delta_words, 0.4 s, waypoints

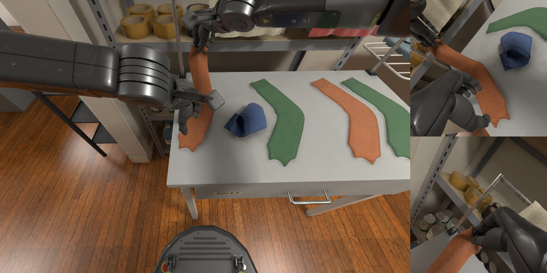R -17 254 518, -16 94 31, -42 -35 84, 0, tips 16 42 126, 22 54 127, 7 51 127, -12 47 122, -27 49 110. L -41 342 287, -1 100 -4, -33 -4 -94, 52, tips 14 -13 124, 21 -80 125, 4 -80 125, -12 -81 121, -27 -83 109. Base. Head 0 46. Camera 1252, 0 82 57, 100 0 0

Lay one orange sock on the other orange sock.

R right 0t504539479i497478490m498487493r500500500l500500500 L left 2 down 74 away 6 tipaway 3 ccw 3 tipright 1 open 1t500500500i500500500m500500500r500500500l500500500 B500500500
